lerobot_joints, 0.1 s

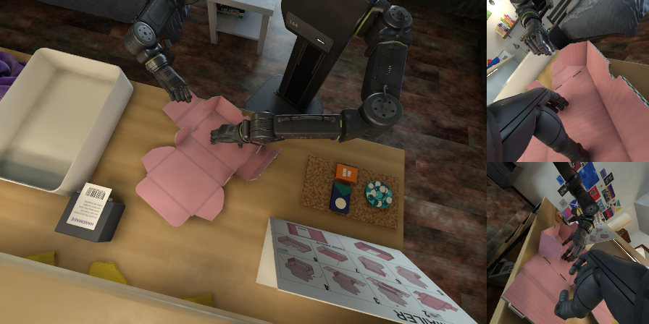R joints 75 45 -69 72 122 -69 -74, 590 -176 61, 14 25 -96, 0 97 25, 18, tips 13 19 89, 14 63 91, 5 37 62, -8 34 55, -18 33 50. L joints 89 28 -97 80 102 -46 -26, 587 24 13, 8 1 -100, -31 95 -1, 77, tips 12 6 104, 17 -84 105, 3 -83 104, -11 -85 102, -23 -83 88. Torso joints 543. Base. Camera 815 219 711, -28 -15 -95, -63 77 6
{"right_j1.pos": 75.0, "right_j2.pos": 44.9, "right_j3.pos": -69.1, "right_j4.pos": 71.9, "right_j5.pos": 122.3, "right_j6.pos": -69.2, "right_j7.pos": -73.9, "right_grip.pos": 22, "right_thumb_x.pos": 13.0, "right_thumb_y.pos": 19.4, "right_thumb_z.pos": 89.2, "right_index_x.pos": 13.6, "right_index_y.pos": 62.5, "right_index_z.pos": 91.4, "right_middle_x.pos": 5.4, "right_middle_y.pos": 36.5, "right_middle_z.pos": 62.0, "right_ring_x.pos": -8.2, "right_ring_y.pos": 33.8, "right_ring_z.pos": 55.4, "right_little_x.pos": -17.9, "right_little_y.pos": 32.7, "right_little_z.pos": 50.0, "left_j1.pos": 89.2, "left_j2.pos": 27.9, "left_j3.pos": -96.9, "left_j4.pos": 80.0, "left_j5.pos": 102.4, "left_j6.pos": -46.2, "left_j7.pos": -26.5, "left_grip.pos": 96, "left_thumb_x.pos": 11.6, "left_thumb_y.pos": 6.1, "left_thumb_z.pos": 104.2, "left_index_x.pos": 17.0, "left_index_y.pos": -84.3, "left_index_z.pos": 105.2, "left_middle_x.pos": 2.9, "left_middle_y.pos": -83.5, "left_middle_z.pos": 104.4, "left_ring_x.pos": -10.8, "left_ring_y.pos": -85.1, "left_ring_z.pos": 102.0, "left_little_x.pos": -23.3, "left_little_y.pos": -83.3, "left_little_z.pos": 88.3, "t1.pos": 543.5, "forward.pos": 0.0, "left.pos": 0.0, "turn_left.pos": 0.0}

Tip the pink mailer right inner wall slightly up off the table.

{"right_j1.pos": 80.1, "right_j2.pos": 44.9, "right_j3.pos": -70.1, "right_j4.pos": 75.1, "right_j5.pos": 116.2, "right_j6.pos": -68.4, "right_j7.pos": -69.5, "right_grip.pos": 35, "right_thumb_x.pos": 13.0, "right_thumb_y.pos": 13.4, "right_thumb_z.pos": 90.3, "right_index_x.pos": 13.6, "right_index_y.pos": 66.5, "right_index_z.pos": 91.4, "right_middle_x.pos": 4.9, "right_middle_y.pos": 36.5, "right_middle_z.pos": 62.3, "right_ring_x.pos": -8.7, "right_ring_y.pos": 33.8, "right_ring_z.pos": 55.4, "right_little_x.pos": -17.4, "right_little_y.pos": 32.6, "right_little_z.pos": 50.0, "left_j1.pos": 88.5, "left_j2.pos": 27.5, "left_j3.pos": -97.3, "left_j4.pos": 79.2, "left_j5.pos": 102.4, "left_j6.pos": -46.3, "left_j7.pos": -27.1, "left_grip.pos": 95, "left_thumb_x.pos": 12.6, "left_thumb_y.pos": 5.3, "left_thumb_z.pos": 104.4, "left_index_x.pos": 17.2, "left_index_y.pos": -85.2, "left_index_z.pos": 105.0, "left_middle_x.pos": 3.0, "left_middle_y.pos": -83.8, "left_middle_z.pos": 105.6, "left_ring_x.pos": -10.9, "left_ring_y.pos": -84.7, "left_ring_z.pos": 101.6, "left_little_x.pos": -23.1, "left_little_y.pos": -84.1, "left_little_z.pos": 87.2, "t1.pos": 542.8, "forward.pos": 0.0, "left.pos": 0.0, "turn_left.pos": 0.0}
